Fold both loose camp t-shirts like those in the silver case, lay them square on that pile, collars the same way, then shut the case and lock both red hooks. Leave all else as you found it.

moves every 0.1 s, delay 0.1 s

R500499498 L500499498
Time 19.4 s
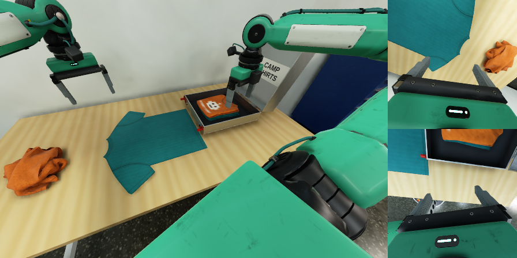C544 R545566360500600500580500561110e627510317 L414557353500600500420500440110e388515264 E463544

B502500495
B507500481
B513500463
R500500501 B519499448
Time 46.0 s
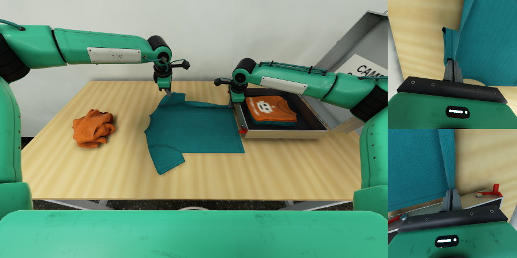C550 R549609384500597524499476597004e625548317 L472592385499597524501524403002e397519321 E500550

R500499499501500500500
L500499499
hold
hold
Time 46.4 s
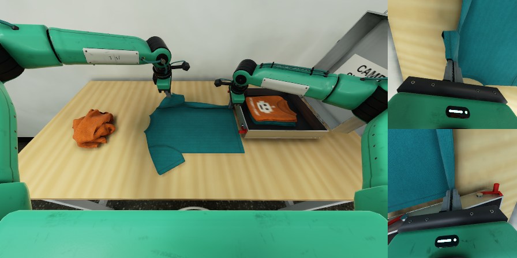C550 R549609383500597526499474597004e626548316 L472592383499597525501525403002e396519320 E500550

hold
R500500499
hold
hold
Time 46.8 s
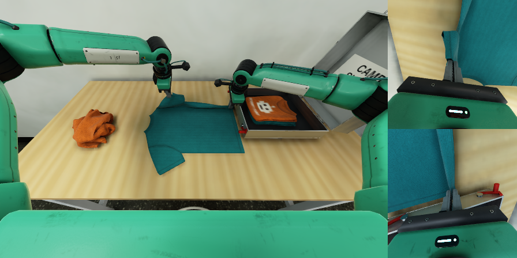C550 R549609383500597526499474597004e626548316 L472591383499597525501525403002e396519320 E500550

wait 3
R500499498 L499500493503500500500
R500499497501500500500 L499501487505500500500
R499499494502500500500 L499503479507500500500
R499500493503500500500 L499506474508500500500
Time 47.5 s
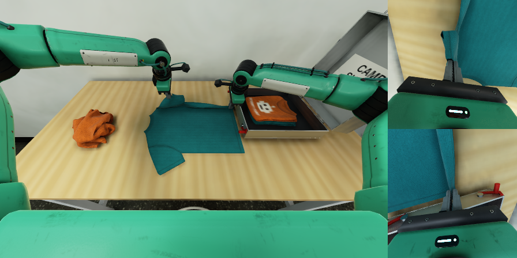C550 R549609383500597526499474597004e626548316 L472592381499596528500528404002e394518319 E500550

R500500493503501500500 L500509472509501500500
R499500493502500500500 L500511472509500500500
R499501493502500499500e501497499 L499513474509500500500
R500502493502500499500 L499514476508500500500e497501498
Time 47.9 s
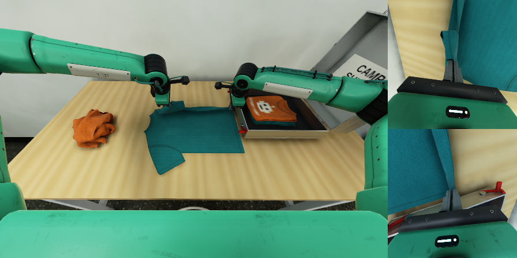C550 R549609380500596529500471596004e628548315 L472596370500591540500540409002e390517316 E500550

R500502493502500500500 L500516478508500500500
R500502494502500500500 L501519480508500500500
R500504494502500500500 L500522481507500500500
R500504495502500500500 L499523484506500500500
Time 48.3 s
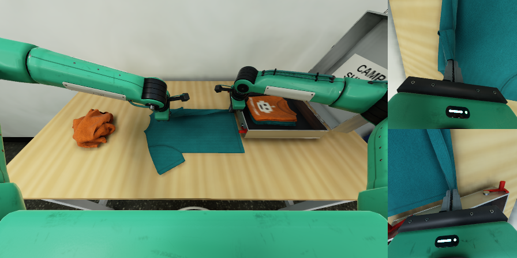C550 R548610378500595532499468595004e629547314 L472602361500586551500551414002e389518316 E500550

R500503495 L499519488505500500500
R500502497501500500500 L500514491503500500500
R500501498 L500507495
L500502498501500500500
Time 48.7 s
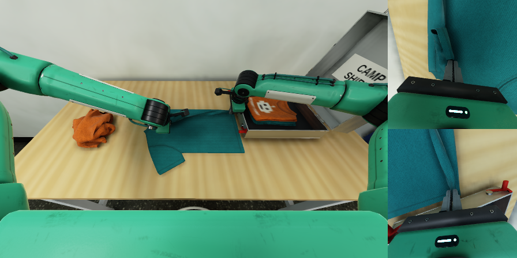C550 R549612376500594534499466594004e630548313 L472611356500582557500557418002e389524318 E500550

L500499499
hold
hold
hold
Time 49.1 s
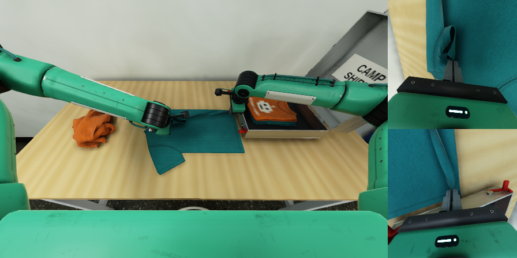C550 R549612376500594534499466594004e630548313 L472611355500582558500558418002e389525319 E500550

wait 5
R499500499499500500510 L500499499498500500510
R499500498498500500508 L500500498495500500500
R499500496496500500500 L500500497492500500500e500494499
R499499494494500500510 L500499495489500500510
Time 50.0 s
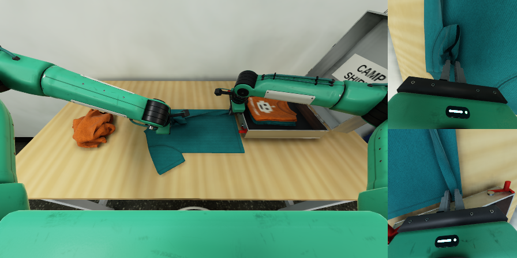C550 R548612376500595532499468595012e630548313 L472612355500584554500554416012e389524318 E500550

R499499492492500501500 L500499492487500500500
R499500490490500501512 L500500489485500500504
R498500486489500500500 L500500486483500500500
R498499482487500500503 L500499482482500500503
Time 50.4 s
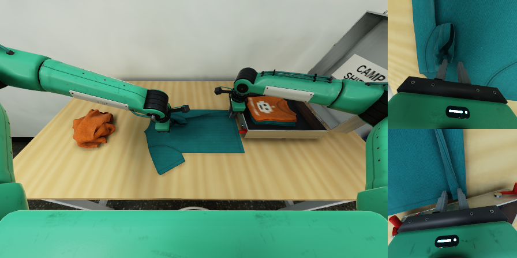C550 R548613372499598519500481598025e628549314 L472612351500593536500536407026e389522318 E500550

R498499478487500500500 L500499479483500499500e499500499
R498499477488500500500 L500499477484500499500
R497498478492500500500 L500498478487500500500
R497496481 L499497480491500500500
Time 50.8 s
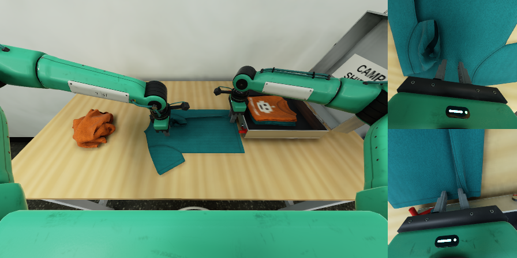C550 R547613364500600502499498600028e627549315 L473612343500599512500512401029e388522317 E500550

R497492483 L499493481494500500500
R497488485500500500503 L499489482495500500500
R496483485 L500484483496500500500
R496480486e500489499 L500481484497500500500
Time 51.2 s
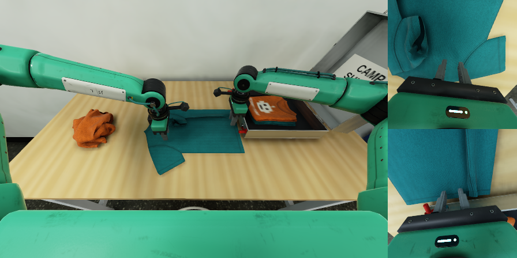C550 R546609357500600501500499600031e629548314 L472608335500600503500503400029e387522316 E500550

R496478489e500487499 L499479486498500500500
R497479491 L498481488
R497483493 L499484492499500500500
R498488496 L500489494
